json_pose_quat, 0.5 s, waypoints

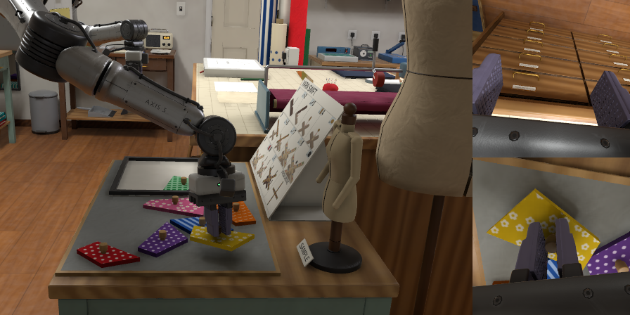R 517 -621 68, 7 -18 -98, -94 -33 0, 13. L 243 378 180, 0 0 -100, 0 100 0, 94. Base. Camera 474 -1484 482, 8 95 -30, 100 -7 4
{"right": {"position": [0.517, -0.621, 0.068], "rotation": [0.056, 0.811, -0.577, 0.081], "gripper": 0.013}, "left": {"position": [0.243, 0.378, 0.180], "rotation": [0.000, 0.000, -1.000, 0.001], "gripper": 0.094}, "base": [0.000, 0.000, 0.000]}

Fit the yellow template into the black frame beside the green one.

{"right": {"position": [0.500, -0.513, 0.095], "rotation": [0.066, 0.731, -0.675, 0.073], "gripper": 0.000}, "left": {"position": [0.243, 0.378, 0.181]}}
